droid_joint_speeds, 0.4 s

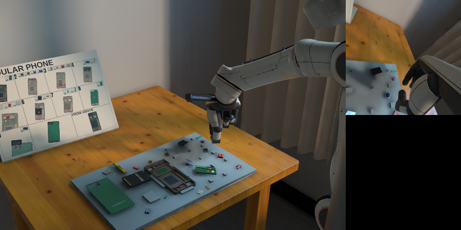R joints -13 0 120 -48 41 51, 593 62 796, -1 0 -100, 92 -39 -1, 6, tips 25 47 155, 25 86 157, 9 62 106, -14 57 94, -30 55 85. Torso joints 283. Camera -494 671 1511, 82 -35 -45, -39 -92 0

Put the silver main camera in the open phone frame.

[-0.32, 0.26, -0.30, -0.51, 1.07, 1.00, 0.96, 0.000, 0.000, 0.000, 0.000, 0.000, 0.000, 0.000, 0.000, 0.000, 0.000, 0.000, 0.000, 0.000, 0.000, 0.000, 0.000]
